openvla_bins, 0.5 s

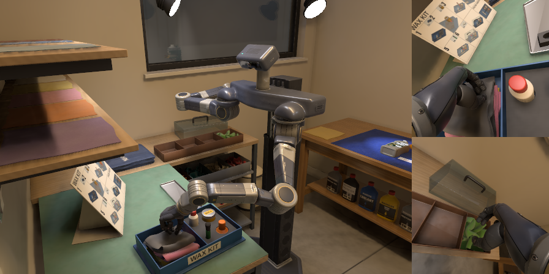R 98 -135 1971, 3 94 35, -27 -33 90, 36, tips 15 21 124, 24 72 125, 6 72 125, -10 40 66, -21 39 59. L -123 359 1106, 0 93 37, 91 15 -40, 7, tips 14 -35 124, 23 -56 125, 6 -58 125, -10 -40 65, -21 -39 59. Base. Camera 1576, -3 -94 -35

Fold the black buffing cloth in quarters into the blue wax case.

134 132 135 128 131 129 95 128 128 128 128 128 128 128 128 128 128 128 128 128 128 128 127 112 123 128 128 128 51 128 135 128 129 120 128 129 121 129 128 128 129 128 128 128 128 128 128
